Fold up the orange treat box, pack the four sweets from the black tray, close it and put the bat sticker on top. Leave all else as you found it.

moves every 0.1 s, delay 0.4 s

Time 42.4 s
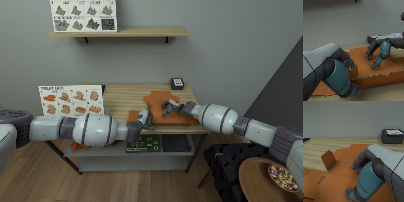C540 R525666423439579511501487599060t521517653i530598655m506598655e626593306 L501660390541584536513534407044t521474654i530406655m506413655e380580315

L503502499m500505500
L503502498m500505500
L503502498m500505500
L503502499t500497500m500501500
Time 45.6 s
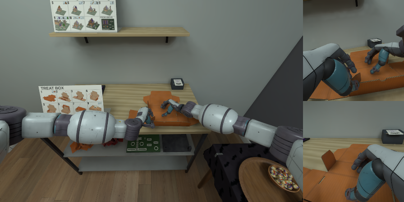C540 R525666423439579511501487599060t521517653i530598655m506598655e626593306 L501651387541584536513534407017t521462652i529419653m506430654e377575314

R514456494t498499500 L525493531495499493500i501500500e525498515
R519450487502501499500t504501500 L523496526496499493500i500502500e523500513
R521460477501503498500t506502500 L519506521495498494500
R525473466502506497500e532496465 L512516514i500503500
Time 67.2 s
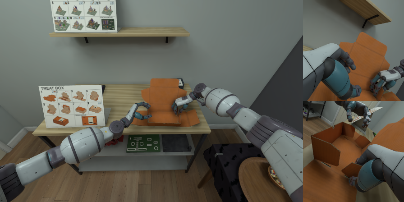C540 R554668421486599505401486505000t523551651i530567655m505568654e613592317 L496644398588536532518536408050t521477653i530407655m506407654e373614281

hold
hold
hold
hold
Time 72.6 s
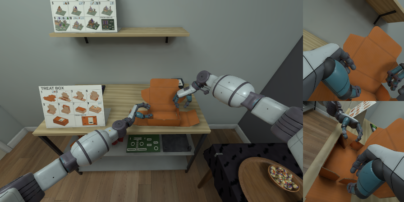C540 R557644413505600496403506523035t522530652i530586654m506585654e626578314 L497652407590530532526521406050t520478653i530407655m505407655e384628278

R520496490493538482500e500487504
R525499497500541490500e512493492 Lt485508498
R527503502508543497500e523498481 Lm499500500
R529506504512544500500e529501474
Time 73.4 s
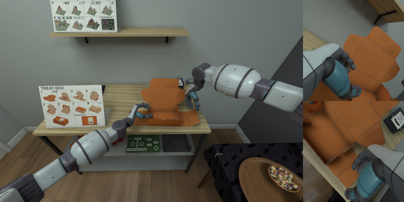C540 R574636401518585450484553583060t521518653i530598654m506598655e632560315 L497652406590530532526521406051t521478653i530407655m506406654e384627278

R520515503504543506500e507509489 Lt485508498m498500500
R516519504498542508500e501510496
R513525503493541511500e497514500
R512526504492540513500e496515500 Lt486508499
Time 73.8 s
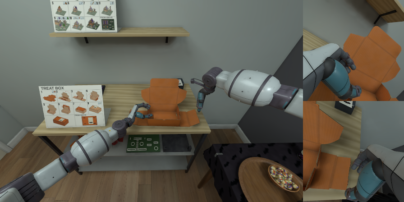C540 R585638402486593467543536583060t521518653i530598654m506598655e643560304 L497652407590530532526521406051t521478653i530407655m506406655e385627278

R511525504492539514500e497515499
R508519502494527510500
R504510501497511504500 Lm499498501
hold
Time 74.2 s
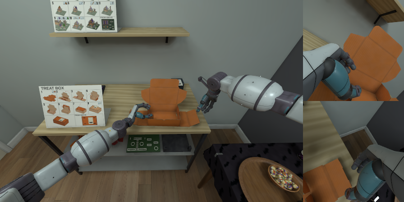C540 R590644403460589479576545548060t521518653i530598654m506598655e645565301 L497652407590530532526521406050t521477653i530407655m506407654e385627278

hold
hold
Lm499497501
hold
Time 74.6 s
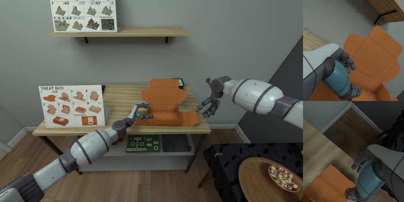C540 R593651404441581492580559511060t521518653i530598654m506598655e644570300 L497652406590530532526521406050t521478653i530407655m506408654e384627278

hold
R499502501
hold
R500502502 Lt486507499
Lm498498500
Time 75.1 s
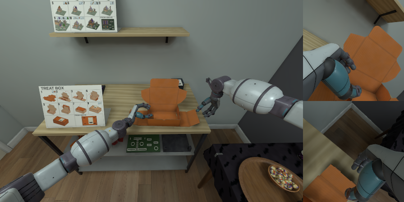C540 R593651404442581492580559512060t521518653i530598654m506598655e644570300 L497652406590530532526521406050t522478653i530407655m506407655e384628278

hold
L500513499498499501500t487508499m498498500
L501513498497498500500
L500512499497498500500
L501513498496498500500e501502498
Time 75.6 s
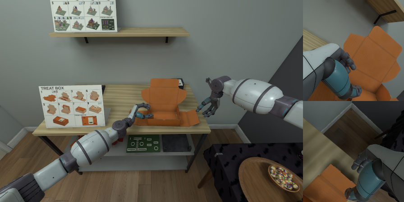C540 R593651404442581492580559512060t521518653i530598654m506598655e644570300 L497652406590530532526521406050t522477653i530407655m506407655e385628278

L500512498496498500500
L500513498497499500500m498496501
Lt488507499m498496502
Lm498495502
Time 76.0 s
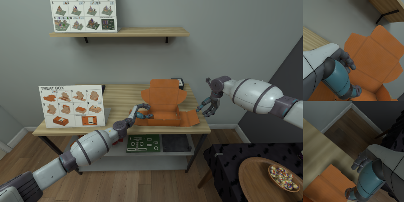C540 R593651404442581492580559512060t521518653i530598654m506598655e644570300 L497652406590530533529518406050t521477653i530407655m506407654e383626279

Lt489507499
hold
R500504502t500504500i500498500m500497500 Lm498494502
R500510502t500506500i500495500m500495500
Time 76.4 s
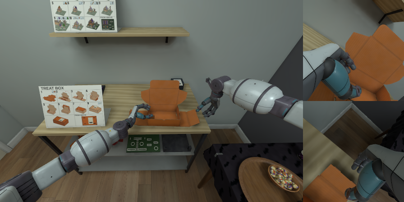C540 R593651404442581492580559512060t521518653i530598654m506598655e644570300 L497653406589530534531515406050t521478653i530407655m506408654e383626279

R499515502499500501500t500506500m500495500
R499517502499500502500t500504500i500495500m500495500 L499512500t490506500m498494502
R499516503t500503500i500495500m500495500
R499516503500500501500t500503500m500495500
R498516503500500501500t500503500i500496500m500495500 Lt490506499m498493501
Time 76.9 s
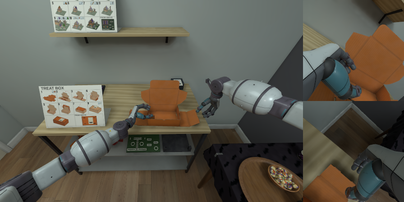C540 R593653404441581492580559512053t522522653i530595654m506595655e643570300 L497653406589530534531515406050t521478653i530407655m506408654e383626279

R498517502t500504500i500496500m500495500
R496516502t500504500i500496500m500495500 Lt491506499
R493513502t500504500i500496500m500495500
R490508503t500504500i500496500m500495500
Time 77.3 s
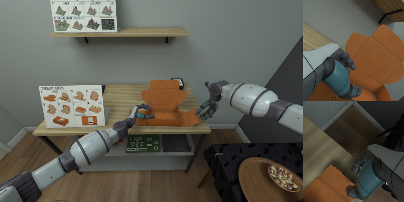C540 R592658405440579491579561512044t522525653i530590654m506589654e642573301 L497653405589530534531515406050t521478654i530407655m506407655e383626279

R488506503t500504500i500496500m500495500
R488504503500500501500t500504500i500496500m500495500e497499504
R491501502t499504500i500496500m500495500 Lt491505499
R494498502499500502500t499504500i500496500m500495500
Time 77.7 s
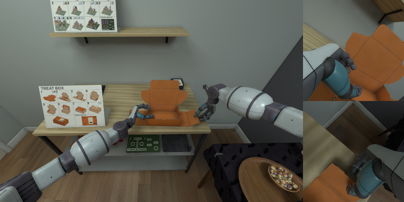C540 R590664405439579491578561511035t522529653i530585654m506583655e640576302 L497653405589530534531515406051t521478654i530407655m506407654e383626279

R495499502499500502500t500504500i500496500m500495500 Lt492505499m498493502
R496499502499500502500t500504500i500496500m500495500
R496499502500501502500t500505500i500496500m500495500
Rt500505500i500495500m500494500 Lm497494502
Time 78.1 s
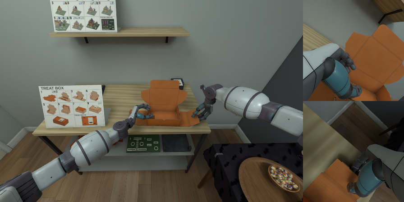C540 R585664405438578492577562512023t521534653i530580654m506576655e639576303 L497653405589530534531515406050t522478653i530407655m506407654e383626279

R499501501499501501500t500505500i500495500m500499500
R499500502499501502500t500505500i500495500 Lm497494502
R498500502t500505500i500495500
R498501501500501501500t500505500i500499500
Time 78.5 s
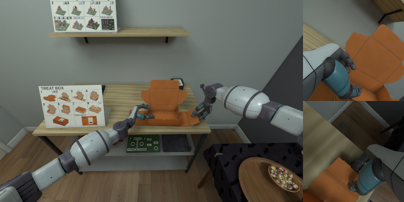C540 R584663406436576492576564511013t521540653i530575655m506571655e639576303 L497653405589530534531516406050t522477653i530407655m506407654e383626278

R498499502500502500500t500505500i500501500
R497496502500501497500t500505500
R492488502500500491500t500501499i500498499m500499499 Lt492506500
R488483502501500486500t500505498i500493498m500497499
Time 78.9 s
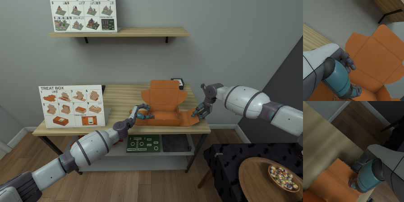C540 R583663406434575492575566510004t522546653i530570655m506570655e639576303 L497653405589530534531516406050t522477653i530407655m506407655e383626278

R486480502502500484500t501509496i499490497m500495498 Lm497493501
R486481502501500485500t501513495i499490496m500495498
R485483502501500487500t501512496i499490497
R484485502501500489500
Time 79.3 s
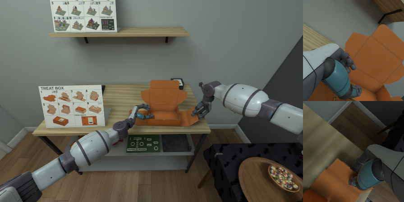C540 R581660406439579493578562509001t522549653i530572655m506570655e638575304 L497653405589530534531516406050t522477653i530407655m506407655e383626278

R483485503500500490500e487490515 Lt492504499
R481486503500500491500e485490516
R480487503500500492500 L500512501498500500500m497494502
R480489502500499493500 Lt492504500
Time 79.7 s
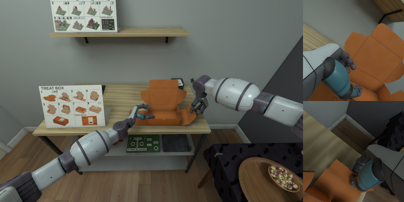C540 R576651406459591496591541510000t522550652i529570655m506568654e635570310 L497653405589530534531515406051t522478653i530407655m506406654e383626279

R479491502500499494500
R478493503500500494500
R478494503500500495500
R477496503500499496500
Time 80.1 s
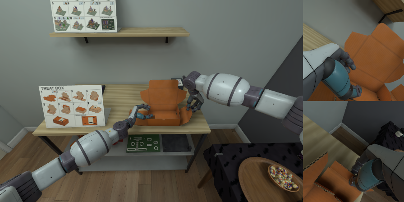C540 R569644406471596498595529510000t522549653i529570655m506567654e629567316 L497653405589530534531515406051t522478653i530407655m506407654e383626279

R477497503500500496500e483497513
R480499503500500497500e484497511
R488500502m500499499
R496501502 Lt491504500
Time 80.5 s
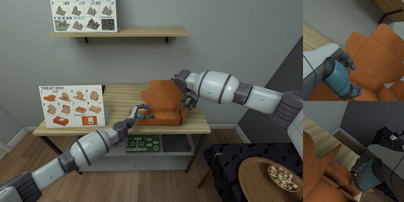C540 R560640406479598498597521510000t522549653i529570655m506567653e622566322 L497653405589530534531515406051t522478653i530407655m506407655e383626279

hold
hold
Lt491504499
Rt500508497i500494498m500499500
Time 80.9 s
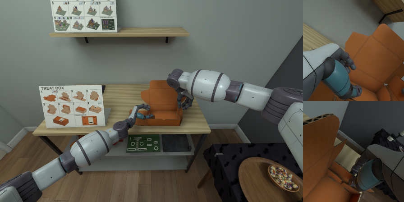C540 R554639407483599499598517510000t522549653i529570655m506567653e616565326 L497653405589530534531515406050t522478653i530407655m506407655e383626278

R498500501499498503500t500502499i500498499 Lt491503499
R496500501499497506500t500499500i500501500m500501500
R494501501499497508500 Lm498492501
R491503501498498509500t499500500i500500499m500501500
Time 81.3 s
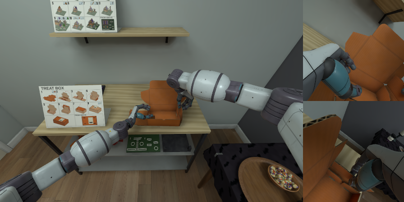C540 R554640407483598499598517510000t522549653i529570655m505567653e616565326 L497653405589530534531515406050t522478654i530407655m506407655e383626279

R487504501498499510500t500500499i500499500m500501500
R484504501499500510500t500498499i500501499m500503499 Lt492504499
R482505501499500510500t499495499i500504499m500507499
R481507502498500510500t499493499i500506498m501510499
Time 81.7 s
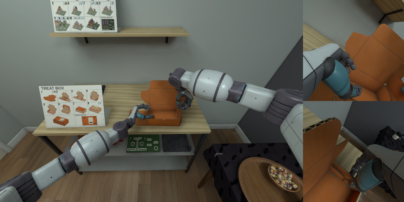C540 R551639406474597497596526514005t522546653i529573656m505569654e618566324 L497653405589530534531515406050t522477653i530407655m506407654e383626279

R481509502498500509500t499491498i500506497m501513499e498506500 Lt492505500
R483510502499500508500t499488498i500508497m501512501
R487510502499500507500t500489500i500512498m500510501
R494506502499500505500t500490501i501514499m500509501
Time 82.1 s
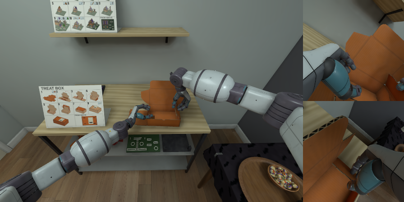C540 R544640406461592495591539513023t522537654i529583656m505577653e618569323 L497653405589530534531515406050t522477653i530407655m506406654e383626279

R508490502499500503500t500493501i501513500 Lm497494502
R523476502
R534473501500500501500t500498500i500507501
R540479500i500499501e526486484
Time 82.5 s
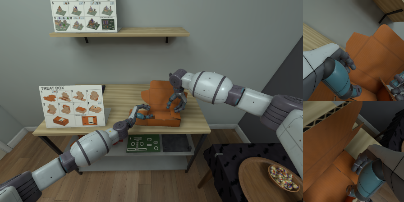C540 R538643406452587493587549512046t521525652i529592652m506591654e617571323 L497653405589530534531515406050t522477653i530407655m506406654e383626279

R544483501499500502500i500494502e528486482
R546486501499500503500i500493501e527489480
R548494501499500503500i500495501e526494478
R549500501499499503500e524496478 Lt492504500m498493502
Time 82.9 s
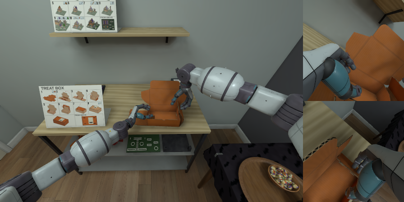C540 R548633405450587494586550512060t521520653i530604653m506596654e624568320 L497653405589530534531515406051t522478653i530407655m506407654e383626279

R549511500499499503500e521500478
R543513501e517501481
R524508502500501501500 Lt492504499
R506504502
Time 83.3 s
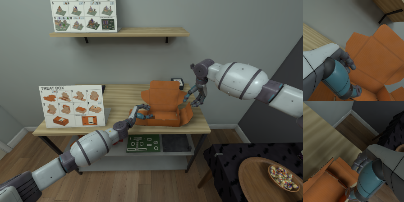C540 R568627405447584493584554512057t521519653i530597655m506596654e636563311 L497653405589530534531515406051t522478653i530407655m506407654e383626279

Lt492503499m498494502
hold
hold
hold
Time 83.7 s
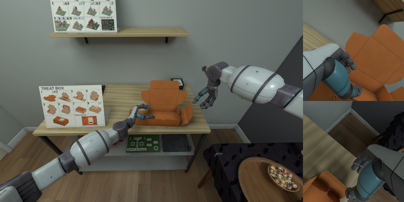C540 R582631405444583493582556512057t521519653i530596655m506596654e642564304 L497653405589530534531515406051t522478653i530407655m506406655e382626279

Rt500498501i499503501m500498499
Rt500490502i497512502m500482491 Lm497494501
Rt500480501i495519501m501468472
Rt500475499i493526497m502464452
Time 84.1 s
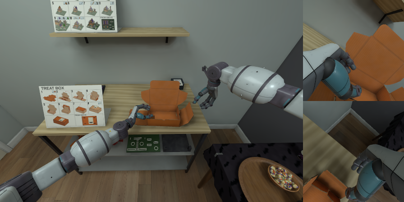C540 R583631404445583493582556512057t521519653i530596655m506596654e643564304 L497653405589530534531515406050t522477653i530407655m506407655e383626279

Rt501479497i495518497m502477450
Rt500485497i496513497m501490472
Rm501496490
Rm501499496 Lt492503500
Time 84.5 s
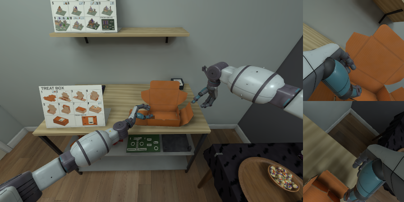C540 R583631404445583493582556512065t521505655i526612657m506570635e643564304 L497653405589530534531515406050t522477653i530407655m506407655e383626279

hold
Rm500501497 Lm497493501
hold
Lt492504500
